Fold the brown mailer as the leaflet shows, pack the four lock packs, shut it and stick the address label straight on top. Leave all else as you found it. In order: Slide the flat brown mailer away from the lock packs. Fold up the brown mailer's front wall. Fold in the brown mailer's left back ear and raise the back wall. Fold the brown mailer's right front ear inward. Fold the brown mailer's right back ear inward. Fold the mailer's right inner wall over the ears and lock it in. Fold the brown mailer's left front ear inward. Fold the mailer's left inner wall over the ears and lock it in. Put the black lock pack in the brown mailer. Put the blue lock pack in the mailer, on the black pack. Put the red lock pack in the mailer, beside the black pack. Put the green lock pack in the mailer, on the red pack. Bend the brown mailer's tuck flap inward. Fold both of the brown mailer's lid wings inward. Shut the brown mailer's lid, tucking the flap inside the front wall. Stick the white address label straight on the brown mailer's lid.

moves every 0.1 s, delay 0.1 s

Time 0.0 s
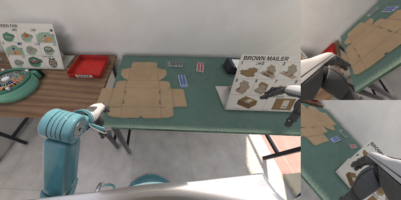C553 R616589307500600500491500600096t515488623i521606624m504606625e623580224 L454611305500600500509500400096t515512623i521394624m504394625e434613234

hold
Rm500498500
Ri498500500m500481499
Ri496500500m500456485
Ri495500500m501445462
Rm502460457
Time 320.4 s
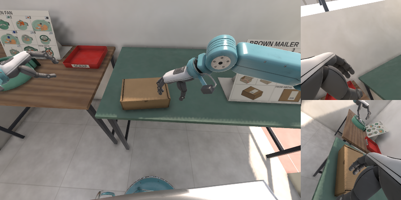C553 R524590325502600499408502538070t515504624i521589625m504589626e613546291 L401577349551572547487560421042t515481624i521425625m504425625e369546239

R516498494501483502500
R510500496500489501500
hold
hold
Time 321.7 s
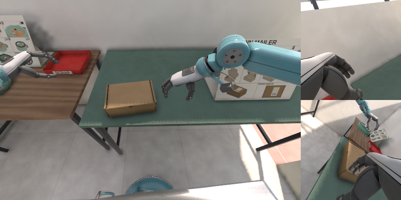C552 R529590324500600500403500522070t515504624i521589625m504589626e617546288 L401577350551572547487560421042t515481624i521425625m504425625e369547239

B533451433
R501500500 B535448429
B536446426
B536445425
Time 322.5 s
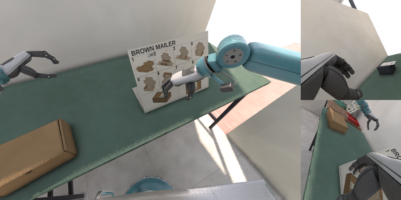C553 R529590324500600500403500522070t515504624i521589625m504589626e620546287 L401577349551572547487560421042t515481624i521425625m504425625e371547244

L499500499 B526462447
B522468456
B517476466
B512484477
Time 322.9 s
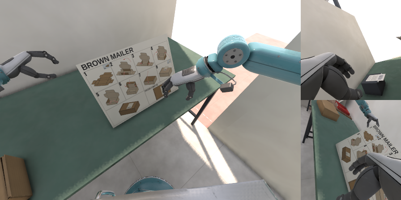C553 R529590324500600500403500522070t515504624i521589625m504589626e618546287 L401577349551572547487560421042t515481624i521425625m504425625e369547241

B506492488
hold
hold
hold
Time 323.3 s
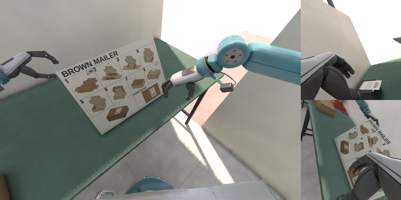C553 R529590324500600500403500522070t515504624i521589625m504589626e616546288 L401577349551572547487560421042t515481624i521425625m504425625e368547239

hold
hold
hold
L502501502
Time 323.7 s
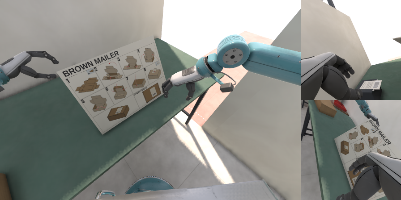C553 R529590324500600500403500522070t515504624i521589625m504589626e616546288 L401577349551572547487560421042t515481624i521425625m504425625e369547239

L511507513500501499500
L520513526499503497500e510520528
L524516533499504496500e516529535
L525517533499503496500e520531535
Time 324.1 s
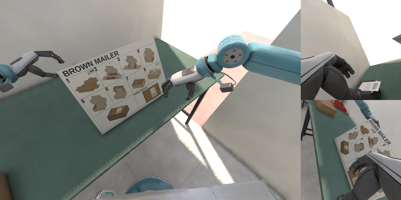C553 R529590324500600500403500522070t515504624i521589625m504589626e616546288 L407580356555571545487560421042t515481624i521425625m504425625e372554249

L526516532500503497500e524530534
L526516532500503497500e528530535
L525517533499503496500e532526536
L523516531499502496500e533521534
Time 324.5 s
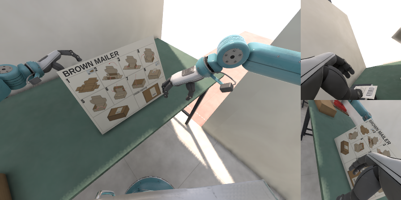C553 R529590324500600500403500522070t515504624i521589625m504589626e616546288 L418587370560568541486560421042t515481624i521425625m504425625e384566264

L516509519500501498500e522512521
L506504507
hold
hold
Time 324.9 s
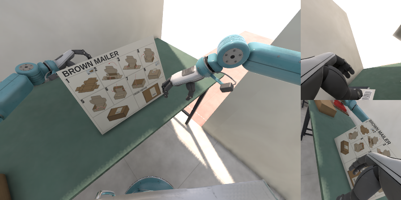C553 R529590324500600500403500522070t515504624i521589625m504589626e616546288 L423591377563567540486560421042t515481624i521425625m504425625e390569269

hold
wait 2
L499499499
hold
hold
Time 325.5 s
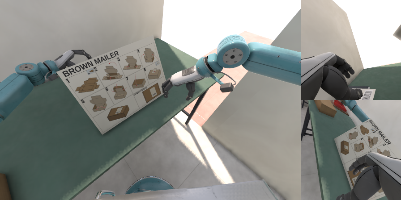C553 R529590324500600500403500522070t515504624i521589625m504589626e616546288 L423590377563567540486560421042t515481624i521425625m504425625e390569269

hold
L502512501503497496500
L503523502506494492500
L504529503506492491500e523537494
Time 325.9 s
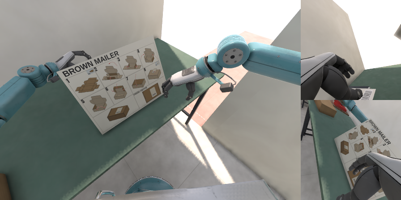C553 R529590324500600500403500522070t515504624i521589625m504589626e616546288 L423595377565562545493564423042t515481624i521425625m504425625e392575268

L504528503506492491500e528537496
L504529502507492490500e533534498
L504528503507492491500e534528501
L506518507504495495500e528515507
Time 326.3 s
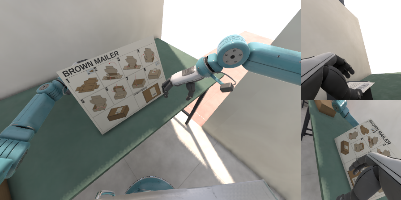C553 R529590324500600500403500522070t515504624i521589625m504589626e616546288 L425605379566549556508570429042t515481624i521425625m504425625e402586267

L509507510501498498500
L510499513
L509500513
L510500513
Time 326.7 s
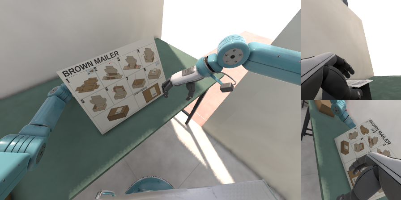C553 R529590324500600500403500522070t515504624i521589625m504589626e616546288 L428607383566546559513571431042t515481624i521425625m504425625e411589271

L510500513
L510500513
L508500512
L505500507
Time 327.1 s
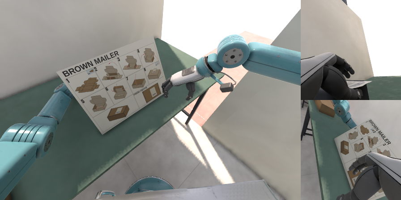C553 R529590324500600500403500522070t515504624i521589625m504589626e616546288 L432607388566546559513571431042t515481624i521425625m504425625e416585277

L502499503
hold
hold
hold
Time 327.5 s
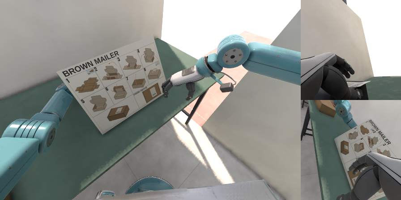C553 R529590324500600500403500522070t515504624i521589625m504589626e616546288 L433607390566546559513571431042t515481624i521425625m504425625e417583280

L500500499t500494500i500504500m500505500
L500500497t500489500i500510500m500510500
L500500497t500488500i500511500m500511500
L500499497t500489500i500511500m500511500
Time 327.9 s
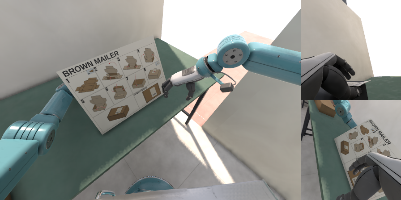C553 R529590324500600500403500522070t515504624i521589625m504589626e616546288 L433607389566546559512571431024t515473624i521433625m504434625e417584279

L500498498t500499500i500504500m500502500
L500498498t500495498i500501499
L501499498t501485494i499506497m501500498
L501499497t502475490i499513495m501506497
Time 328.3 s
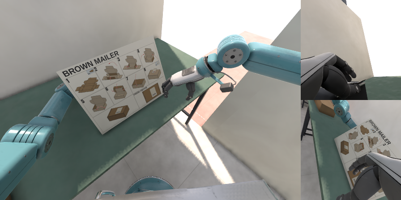C553 R529590324500600500403500522070t515504624i521589625m504589626e616546288 L433607388566546559513571431016t516468624i521438624m504436625e416585277

Lt502475490i499516495m500509497
L500499498t502484493
L500501497t501489496i500510497
Lt501486494i499513495m500503500
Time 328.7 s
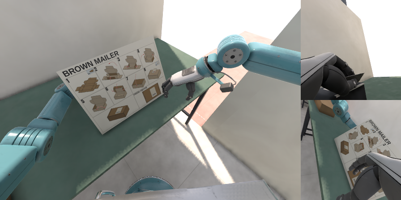C553 R529590324500600500403500522070t515504624i521589625m504589626e616546288 L434606387566546559513571431000t516456620i521444623m504444622e415587275

L499501498t502485493
Lt502483492i499514494m501506499
Lt502485494i500513495m501505499
Lt502488495i500512496
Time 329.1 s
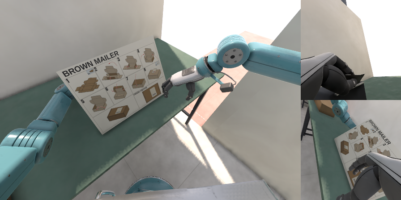C553 R529590324500600500403500522070t515504624i521589625m504589626e616546288 L433607386566546560513571431000t516455620i520445624m505444624e415587275

L501501500t501491496i500510496m500504498
Lt501493497i500508496
Lt501495499i501506498m500503499
L500499500t500496499i501505498m500502499
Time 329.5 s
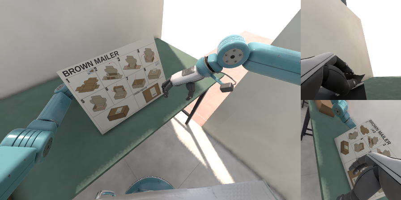C553 R529590324500600500403500522070t515504624i521589625m504589626e616546288 L434607386566546559513571431000t516456621i520445624m505445623e415587275

L500495501t500496499
L499492501i499505498
L498490501t500496499i499504499m500502500
L497486500500501500500
